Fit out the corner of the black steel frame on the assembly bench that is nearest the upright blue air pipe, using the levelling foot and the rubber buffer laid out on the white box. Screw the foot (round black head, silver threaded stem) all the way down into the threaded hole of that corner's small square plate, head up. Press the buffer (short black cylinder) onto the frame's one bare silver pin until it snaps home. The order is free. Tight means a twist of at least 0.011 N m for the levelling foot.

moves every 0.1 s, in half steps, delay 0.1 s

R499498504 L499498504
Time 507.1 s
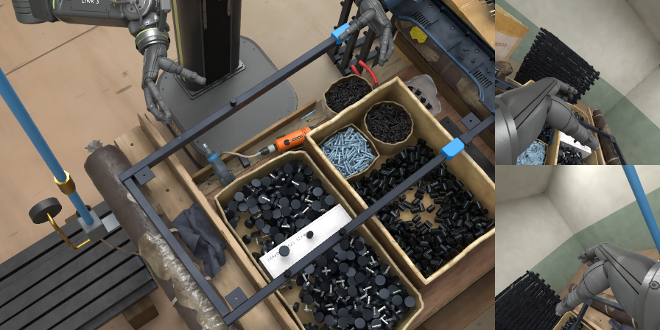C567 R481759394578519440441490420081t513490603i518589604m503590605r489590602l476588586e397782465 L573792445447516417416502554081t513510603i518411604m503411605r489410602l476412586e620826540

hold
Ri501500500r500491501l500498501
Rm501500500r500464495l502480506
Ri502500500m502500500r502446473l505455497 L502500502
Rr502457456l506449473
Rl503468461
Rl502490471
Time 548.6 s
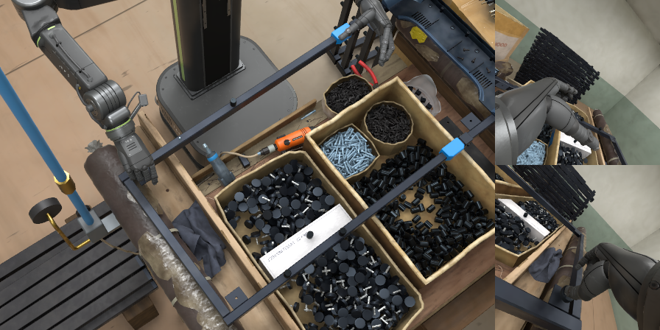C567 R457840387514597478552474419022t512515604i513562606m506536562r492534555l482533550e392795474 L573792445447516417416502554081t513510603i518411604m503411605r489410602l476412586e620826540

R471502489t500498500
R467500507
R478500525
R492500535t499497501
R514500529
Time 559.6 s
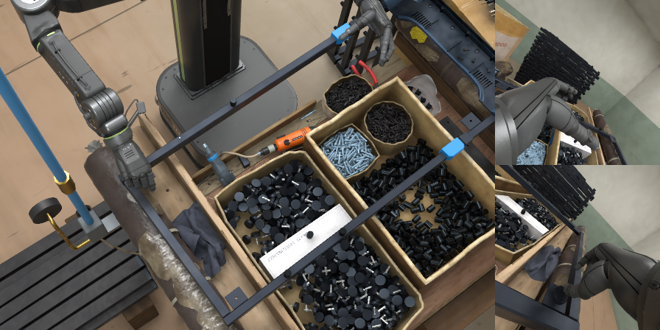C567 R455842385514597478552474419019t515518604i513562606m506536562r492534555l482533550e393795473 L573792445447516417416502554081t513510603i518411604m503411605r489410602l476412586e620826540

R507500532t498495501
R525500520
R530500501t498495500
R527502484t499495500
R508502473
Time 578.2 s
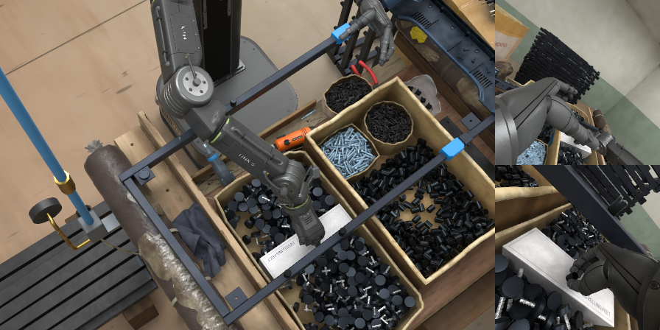C567 R552874364500600500558500419009t513528604i520550605m505549605r492534554l482533549e479802421 L574792445447516417416502554081t513510603i518411604m503411605r489410602l476412586e620826540

Rm500493497r500500498l501500498
Rr500500498
Rt501507498i499495499m499496499r500500498l500500498
Rr500500498l500500498
Rr500500498
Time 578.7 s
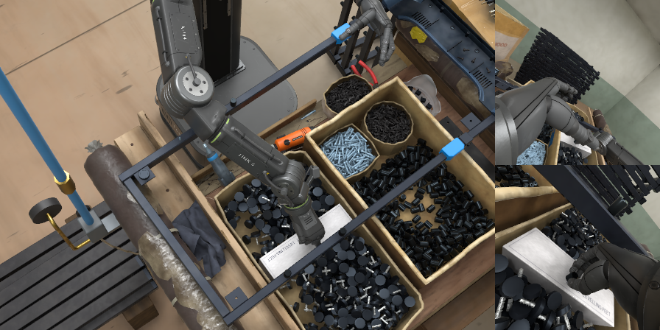C567 R552874364500600500558500419007t513529604i520549605m506548605r492534551l483533546e479802421 L574792445447516417416502554081t513510603i518411604m503411605r489410602l476412586e620826540

R499496504r500500498l500501498
R497486506
R495470507
R490442513i499495498r500501499l500501499
R483418518498500498500
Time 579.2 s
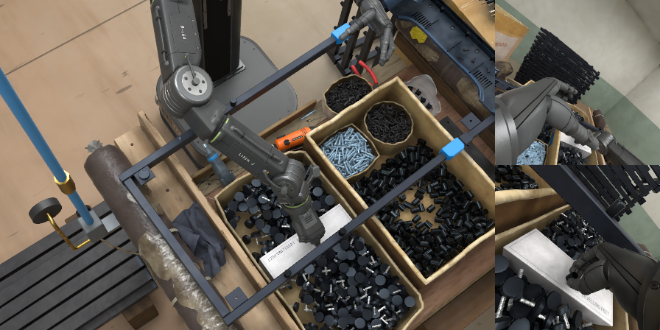C567 R552872365500600500558500419007t513529604i520549606m505548605r492533549l482534543e478801421 L574792445447516417416502554081t513510603i518411604m503411605r489410602l476412586e620826540

R467398527491498492500
R448392536482496487500t500509497m500496498r499501499
R428404543473496479500t500510497i499494498
R415418547466494474500t500512496m500495497r500501499
R409432548464494470500r500501499e348500528
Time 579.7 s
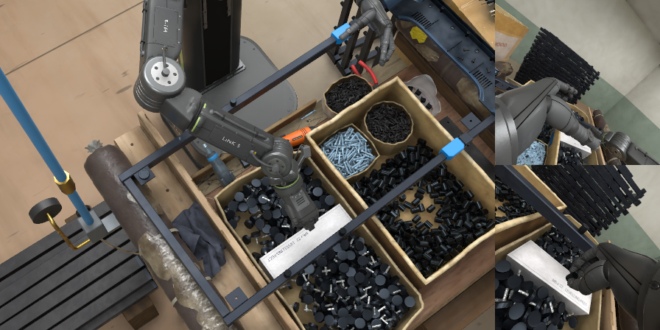C567 R545854369506599492559490420007t513529604i520549605m505548605r491535547l482535543e462791420 L574792445446516417416502555081t513510603i518411604m503411605r489410602l476412586e620826540

R407438548463492468500t501512496i498493497m500494497e348516540
R407440548461494467500m500494498r500501500e356526550
R407440550461494467500e361530561
R405440550461494467500
R403440551460492469500
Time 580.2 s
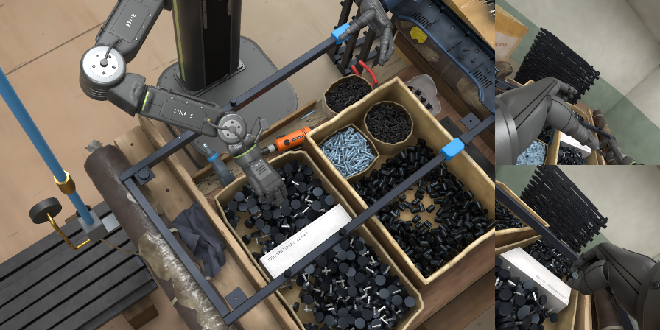C567 R528842377527591468556458429006t513529604i520549605m505547605r492536547l482535543e432794428 L573792445446516417416502555081t513510603i518411604m503411605r489410602l476412586e620826540

R393444558466490474500
R386448565476488484500
R386462569492484501500
R389474571508482515500
R404488566520482526500
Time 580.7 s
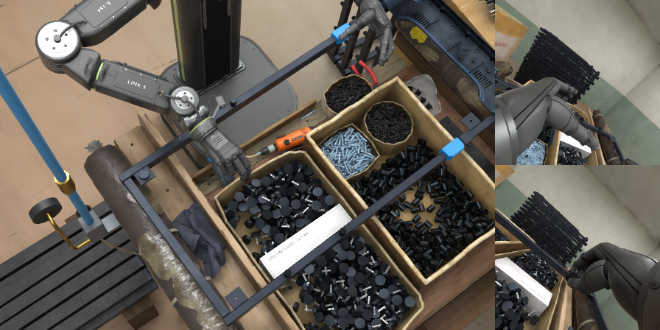C567 R507830387542578453552437443006t513529604i520549605m505547605r492536547l482535543e407798447 L573792445446516417416502555081t513510603i518411604m503411605r489410602l476412586e620826540

R419494562527480533500
R430498558531480535500
R435502554530480537500
R435502554532480538500
R437504555532482538500e484480534
